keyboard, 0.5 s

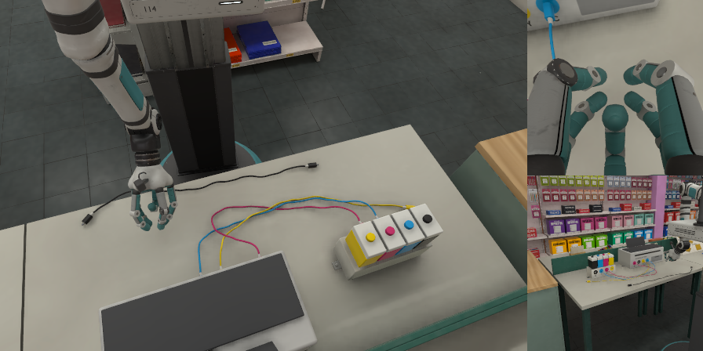R -247 805 355, 8 68 -73, -64 59 48, 29, tips 0 -28 146, 27 -9 146, 11 15 147, 12 -17 93, -17 -5 146. Camera 897, 3 85 53, 100 -4 0

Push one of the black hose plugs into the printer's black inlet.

> a93 f5 w72 e11
